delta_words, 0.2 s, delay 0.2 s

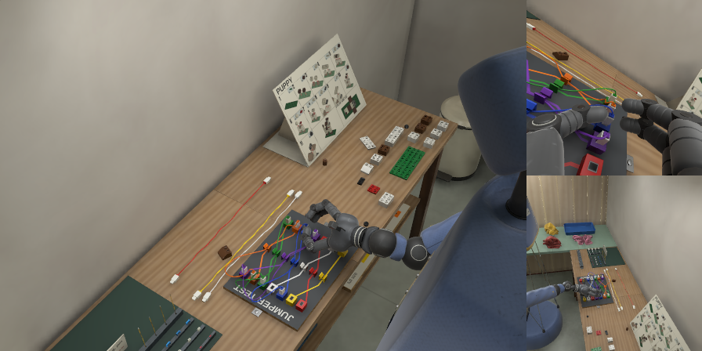R 119 1373 1218, -73 35 59, 40 -48 78, 19, tips 0 -22 158, 15 20 160, -15 20 160. Base. Camera 1445, -1 69 72, 100 1 0

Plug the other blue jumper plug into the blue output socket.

R right 1 up 1 tipnear 2 ccw 4 tipright 2t500499500i500500500m500499500 B500500500
